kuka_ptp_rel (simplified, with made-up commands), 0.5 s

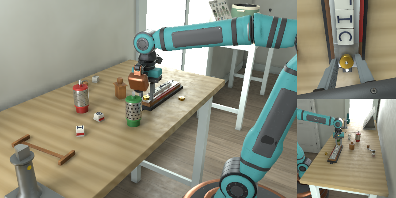R joints -13 -18 120 0 78 -91, 460 90 45, 0 0 -100, -97 -24 0, 35. Camera -145 943 518, 52 -74 -42, -82 -58 2

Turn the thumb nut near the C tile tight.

PTP_REL {A1 -0.01, A2 -0.01, A3 0.01, A4 0.02, A5 -0.02, A6 57.31}
GRIP(15.3)
